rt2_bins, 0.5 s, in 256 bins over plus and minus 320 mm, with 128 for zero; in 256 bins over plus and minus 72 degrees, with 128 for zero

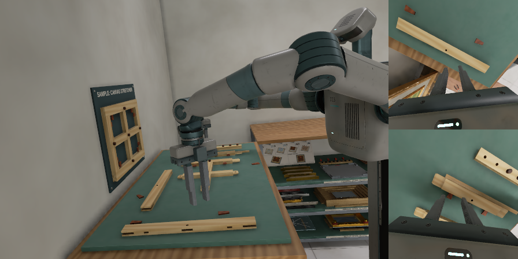R 538 -683 915, 0 0 -100, -100 -3 0, 52. L 708 130 974, 0 0 -100, -94 -35 0, 33. Base. Camera 823 898 1314, -16 -97 -17, -98 18 -12

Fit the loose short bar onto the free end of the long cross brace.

0 118 122 126 128 129 222 151 128 128 128 128 128 128 189 128 128 128
